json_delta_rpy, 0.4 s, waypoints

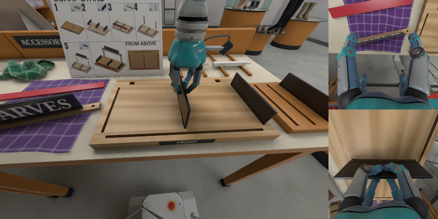R 408 -79 79, -2 2 -100, -70 71 3, 5, tips 0 -9 121, 10 0 122, 0 9 123, -9 0 123. L 398 339 251, 0 0 -100, 71 -71 0, 126, tips 0 73 123, 73 0 123, 0 -73 123, -73 0 123. Base. Head -5 47. Camera 156 -7 269, 68 -6 -73, -9 -100 0

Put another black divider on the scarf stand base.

{"right": {"position": {"x": -0.3, "y": -0.9, "z": -4.2}, "rotation": {"roll": 0.2, "pitch": 0.2, "yaw": 0.0}, "grip": 0.00, "thumb": {"thumb_x": 0.0, "thumb_y": 25.0, "thumb_z": -19.0}, "index": {"index_x": -38.0, "index_y": 1.0, "index_z": -39.0}, "middle": {"middle_x": 0.0, "middle_y": -39.0, "middle_z": -43.0}, "ring": {"ring_x": 39.0, "ring_y": 1.0, "ring_z": -41.0}}, "left": {"position": {"x": -0.3, "y": 0.0, "z": 0.1}}}
